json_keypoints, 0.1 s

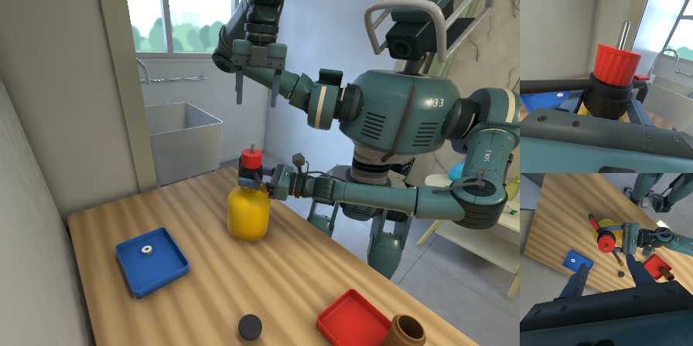R 302 -350 398, 1 -1 -100, -28 96 -1, 68. L 308 -361 194, 9 -100 0, -100 -9 0, 66. Base. Camera 851 -161 534, -83 -25 -50, -33 94 7
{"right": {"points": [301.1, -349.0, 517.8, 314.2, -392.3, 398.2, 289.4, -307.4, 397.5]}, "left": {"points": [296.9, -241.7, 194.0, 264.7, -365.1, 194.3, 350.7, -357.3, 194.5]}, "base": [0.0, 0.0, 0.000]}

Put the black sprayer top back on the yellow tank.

{"right": {"points": [301.1, -349.0, 509.7, 314.2, -392.3, 390.1, 289.4, -307.5, 389.3]}, "left": {"points": [292.6, -240.4, 192.3, 265.1, -363.4, 192.7, 341.6, -356.5, 192.9]}, "base": [-0.1, 0.0, 0.000]}
